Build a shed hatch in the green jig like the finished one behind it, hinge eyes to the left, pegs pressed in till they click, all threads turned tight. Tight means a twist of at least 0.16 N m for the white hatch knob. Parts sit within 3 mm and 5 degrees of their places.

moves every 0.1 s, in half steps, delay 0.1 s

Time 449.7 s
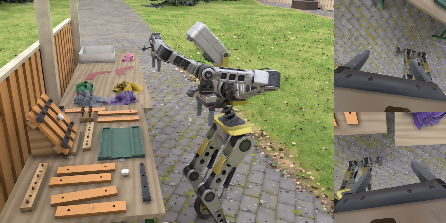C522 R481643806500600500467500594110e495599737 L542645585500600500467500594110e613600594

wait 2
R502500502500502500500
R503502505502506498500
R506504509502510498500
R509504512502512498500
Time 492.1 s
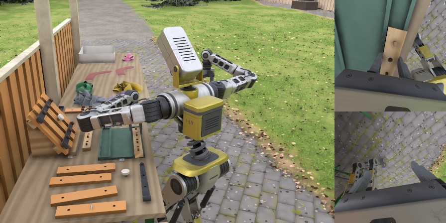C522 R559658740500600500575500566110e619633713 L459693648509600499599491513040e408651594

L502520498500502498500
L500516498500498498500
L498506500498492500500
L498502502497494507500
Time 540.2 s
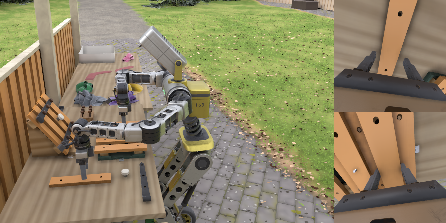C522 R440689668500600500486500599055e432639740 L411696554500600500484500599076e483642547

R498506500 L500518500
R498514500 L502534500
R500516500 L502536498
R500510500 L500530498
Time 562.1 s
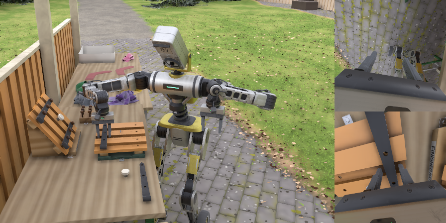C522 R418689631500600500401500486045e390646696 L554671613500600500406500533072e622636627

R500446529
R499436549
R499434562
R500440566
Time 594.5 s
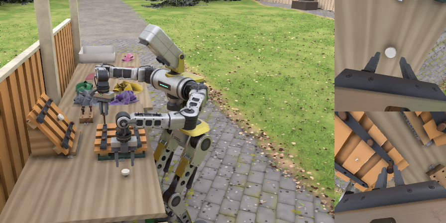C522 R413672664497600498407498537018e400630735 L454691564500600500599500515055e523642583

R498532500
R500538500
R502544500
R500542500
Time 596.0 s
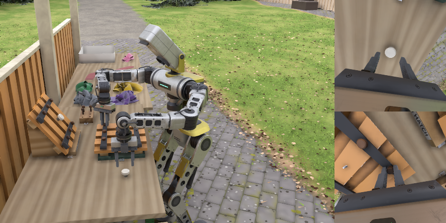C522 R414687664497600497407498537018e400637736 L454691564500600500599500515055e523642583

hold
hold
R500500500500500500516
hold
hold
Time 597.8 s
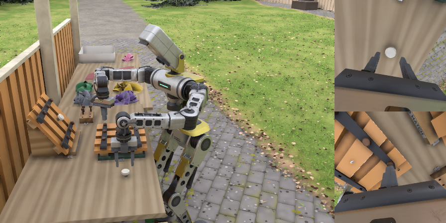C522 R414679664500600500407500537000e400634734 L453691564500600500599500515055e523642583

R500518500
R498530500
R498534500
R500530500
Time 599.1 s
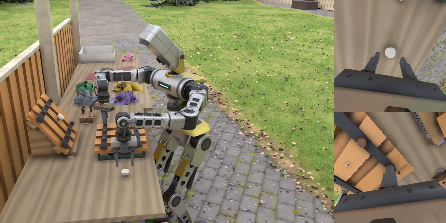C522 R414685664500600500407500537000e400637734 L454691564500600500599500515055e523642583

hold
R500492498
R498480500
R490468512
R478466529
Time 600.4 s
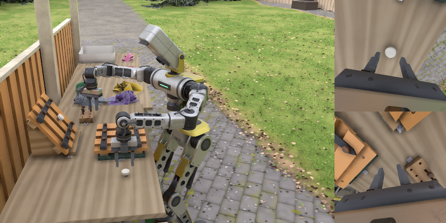C522 R389675697500600500407500537036e404635768 L453691564500600500599500515055e523642583

R435504584
R436504582
R441512577
R449518567
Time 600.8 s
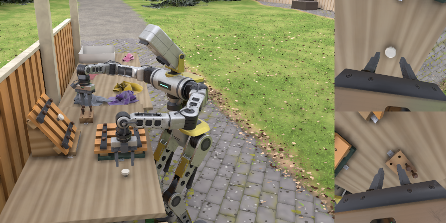C522 R375676715500600500407500537036e409635779 L453691564500600500599500515055e523642583

R463522547
R476522530
R487514515
R497504505
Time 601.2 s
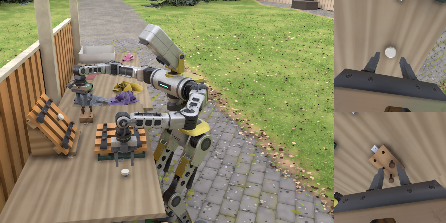C522 R367681725500600500407500537036e410636782 L453691564500600500599500515055e523642583

hold
hold
R500516500
R500530502
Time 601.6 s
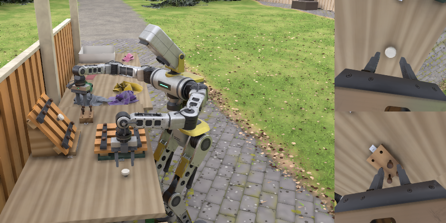C522 R367681725500600500407500537036e410637782 L454691564500600500599500515055e523642583

R502532502
R502526500
R500518500
R498508500
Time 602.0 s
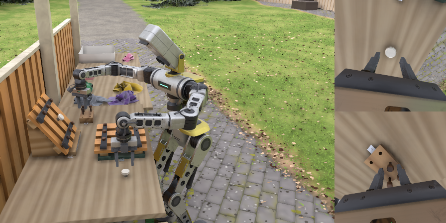C522 R368688725500600500407500537036e411638783 L454691564500600500599500515055e523642583

hold
R500502500
R500502500500500500464
R500500500
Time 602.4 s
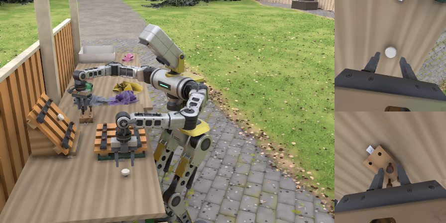C522 R367688725500600500407500537034e411638783 L453691564500600500599500515055e523642583

hold
hold
R500496500
R500478500
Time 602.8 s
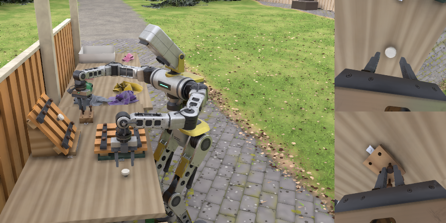C522 R367688725500600500407500537018e411638783 L453691564500600500599500515055e523642583

R505456495
R523446476
R543450456e492484481
R560466438e486486474
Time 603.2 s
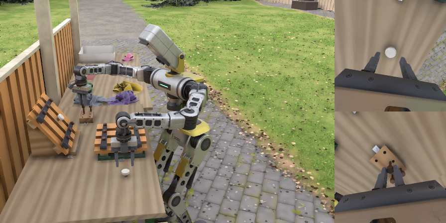C522 R372678720500600500407500537018e410636781 L453691564500600500599500515055e523642583

R570480427e482492467
R571486425e481494461
R571486425e479492453
R573488424e478494447
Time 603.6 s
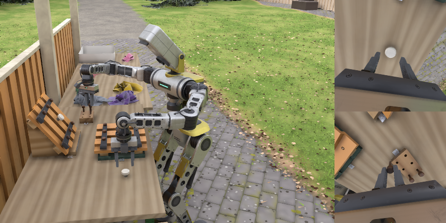C522 R388674704500600500407499537018e405634772 L454691564500600500599500515055e523642583

R573488424e480490439
R571488425
R571486425
R573484424
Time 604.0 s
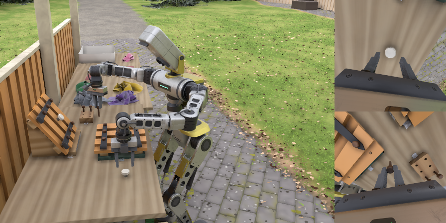C522 R402671689500600501407500537018e402632761 L453691564500600500599500515055e523643583

R573486424
R571488423
R571488423
R571488425
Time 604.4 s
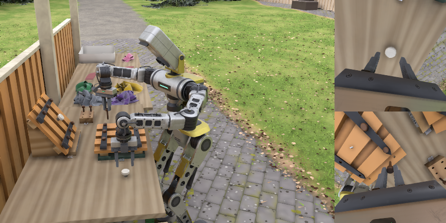C522 R418668672500600501407500537018e400629742 L453691564500600500599500515055e523643583

R571490425e517478410
R571492425
R573494424
R573498424
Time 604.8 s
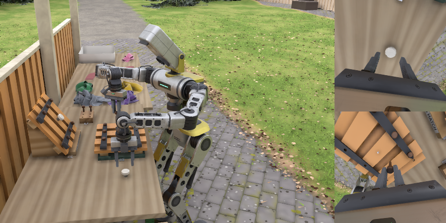C522 R434666655500600501407500537018e404625722 L454691564500600500599500515055e523642583

R573498424
R571500425
R569502425
R565506432e557492432
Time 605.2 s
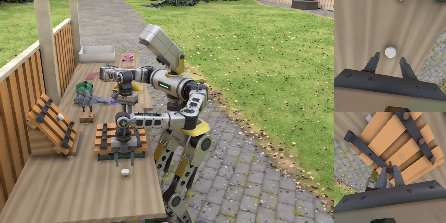C522 R452666636500600501407500537018e417624697 L454691564500600500599500515055e523642583

R556512440
R541520456
R525526474
R510518490
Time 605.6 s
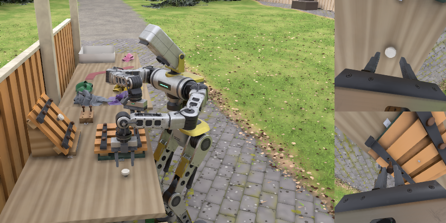C522 R462670626500600500407500537018e426624688 L454691564500600500599500515055e523642583

R503506497
hold
hold
R498508502498500500500
R498518502494500501500
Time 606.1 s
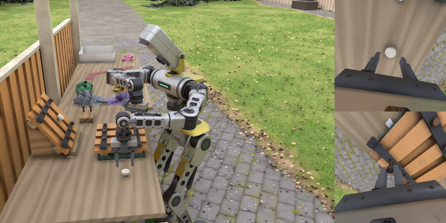C522 R462671625500600500407500537018e426625688 L454691564500600500599500515055e523642583

R498528500
R500532500
R502538500
R502542500
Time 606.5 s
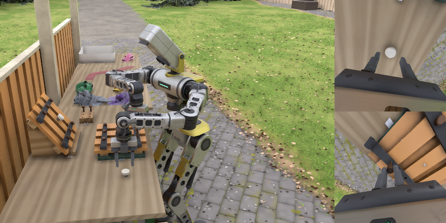C522 R462678626499600498407500537018e424629688 L453691564500600500599500515055e523642583

R500542502
R500542502
R498548500
R500542500e502514498
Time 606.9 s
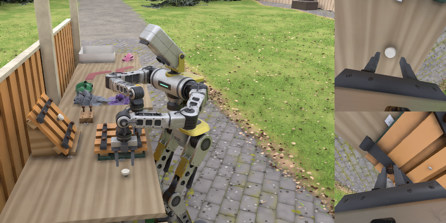C522 R462685626499600497407500537019e424633688 L454691564500600500599500515055e523642583

R500528500
hold
R498508500
R498504500
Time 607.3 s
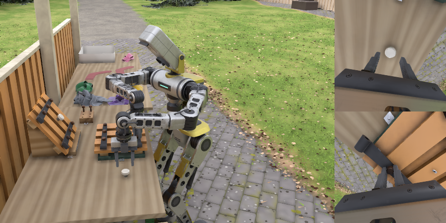C522 R462687626499600497407500537018e424633688 L454691564500600500599500515055e523643583

hold
hold
R500500500
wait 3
R500500500500500500516
hold
hold
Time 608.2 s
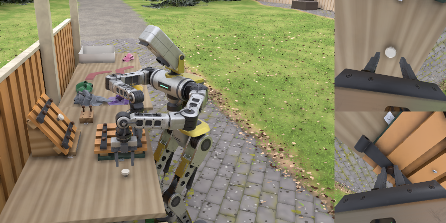C522 R462687626499600497407500537034e424633688 L453691564500600500599500515055e523643583

hold
R500498500
R500476500502500500500
R500450498506500499500
R500456498
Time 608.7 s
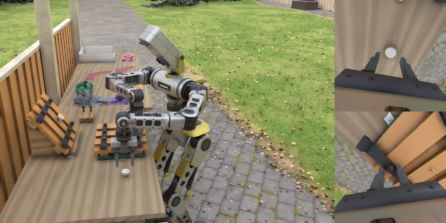C522 R462682626500600499407500537034e425630688 L453691564500600500599500515055e523643583

R500480500
R500494502
R500498500
hold
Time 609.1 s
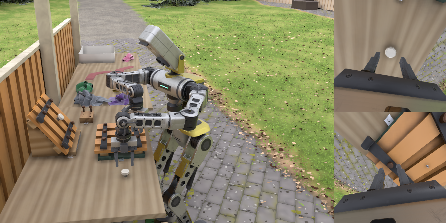C522 R462679626500600500407500537034e425629687 L453691564500600500599500515055e523643583

R500500500500500500466
hold
hold
hold
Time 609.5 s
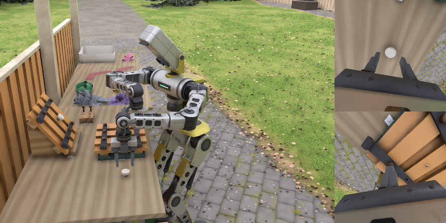C522 R462679626500600500407500537000e425629687 L453691564500600500599500515055e523643583

R500506500
R500518500
R500530500
R500534500
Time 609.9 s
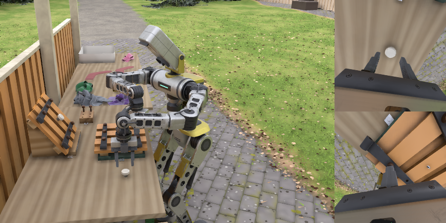C522 R462683626500600500407500537000e425631687 L454691564500600500599500515055e523643583

R500530500
R500526500
R500528498
hold
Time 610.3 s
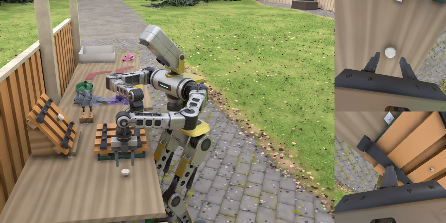C522 R462685626500600499407500537000e425632687 L454691564500600500599500515055e523643583

R500522498
R500510498
R500502498
hold
R500500498
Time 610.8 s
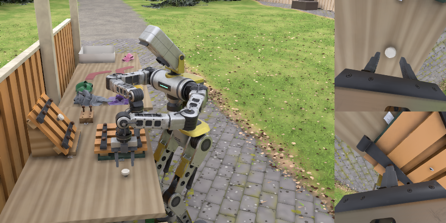C522 R462685626500600500407500537000e425632687 L454691564500600500599500515055e523643583

hold
hold
R500490500
R498478502
R490470512
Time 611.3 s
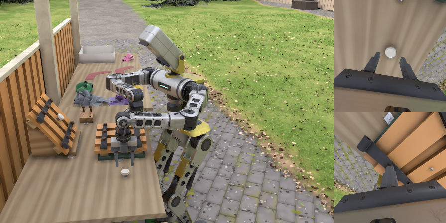C522 R462683626500600500407500537000e425631688 L453691564500600500599500515055e523643583

R477468528e475480526
R460474552e457478546
R446484571500500500536
R438492579
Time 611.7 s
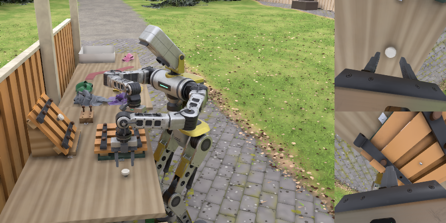C522 R456677634500600500407500537000e416628698 L454691564500600500599500515055e523643583

R438496581
R438498581
R438498581
R438498581
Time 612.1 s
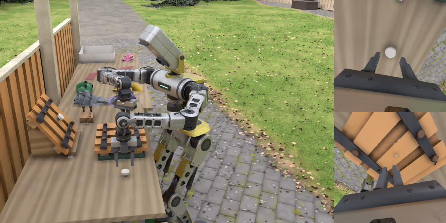C522 R442676652500600499407500537036e405629717 L454691564500600500599500515055e523643583

R438496581e472500596
R438496581e480500597
R438498581e487504599
R438498579
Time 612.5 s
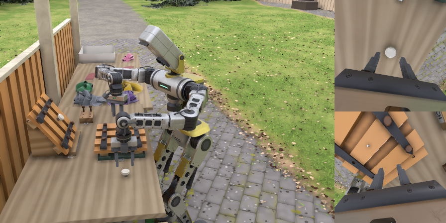C522 R428675670500600499407500537036e400630740 L454691564500600500599500515055e523643583

R438498579
R438500581
R438500581
R438502579
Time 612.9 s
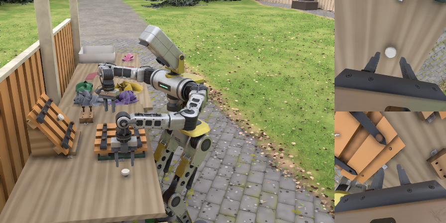C522 R416675686500600499407500537036e401632756 L453691564500600500599500515055e523643583

R438502579
R438502581
R438502581
R438502579
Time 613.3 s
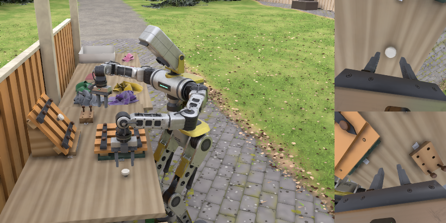C522 R401675707500600500407500537036e409635779 L453691564500600500599500515055e523643583

R438500579
R438500581
R440502579
R444510572
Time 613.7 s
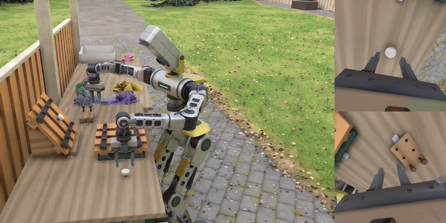C522 R387675725500600500407500537036e416636790 L454691564500600500599500515055e523643583

R452518562
R465524547
R478524529
R489514515
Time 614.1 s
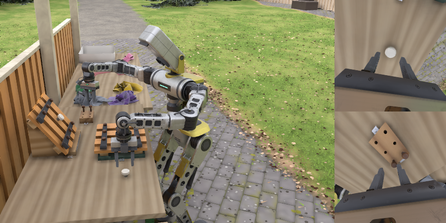C522 R378680737500600500407500537036e420637795 L453691564500600500599500515055e523643583

hold
hold
hold
hold
R498516498
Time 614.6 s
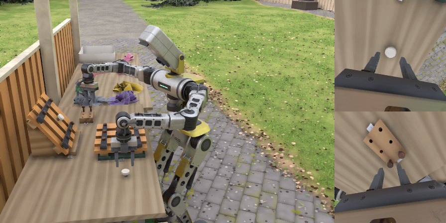C522 R377681738500600500407500537036e420637795 L454691564500600500599500515055e523643583

R498530498
R500532500
R500526500
R500516500
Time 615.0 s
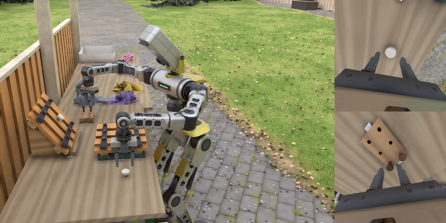C522 R377687738500600500407500537036e421638795 L453691564500600500599500515055e523643583

R500508500
R500504500
hold
hold
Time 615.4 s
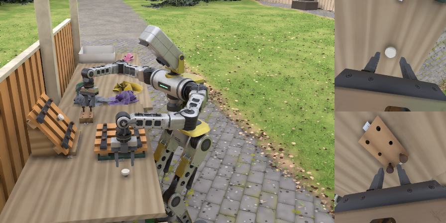C522 R377688738500600500407500537036e421638795 L453691564500600500599500515055e523643583

R500500500500500500464
hold
hold
hold
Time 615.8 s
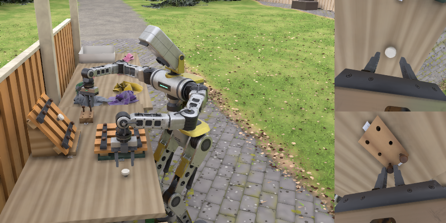C522 R377688738500600500407500537018e421638795 L453691564500600500599500515055e523643583

R500486500
R500464500
R513450487
R538446467
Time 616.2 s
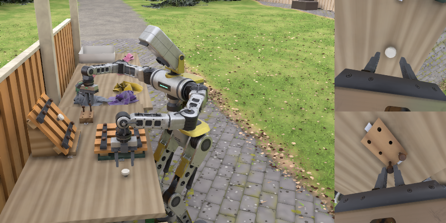C522 R378682737500600500407500537018e420637795 L453691564500600500599500515055e523643583

R561454450e487488487
R573470439e484486481 Le500496498
R579482433
R581482431
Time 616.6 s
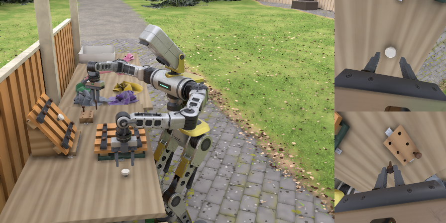C522 R391675726499600500407499537018e418635792 L454691564500600500599500515055e523642583

R581482431
R581484431
R581484431
R581482431e464480430
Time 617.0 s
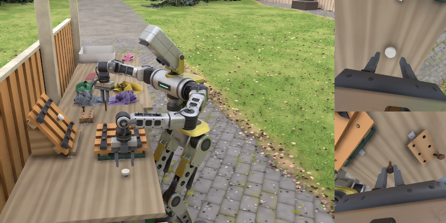C522 R411670709499600500407499537018e408633778 L453691564500600500599500515055e523643583

R581482431e468470419
R581484431
R581486431
R581490431
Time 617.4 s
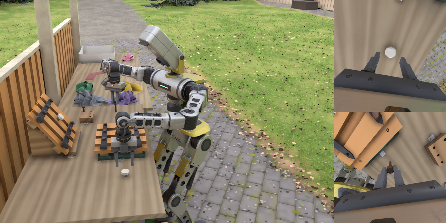C522 R429667693499600500407499537018e402627758 L453691564500600500599500515055e523643583

R581492429
R581496429
R577504434
R571510441e518482406
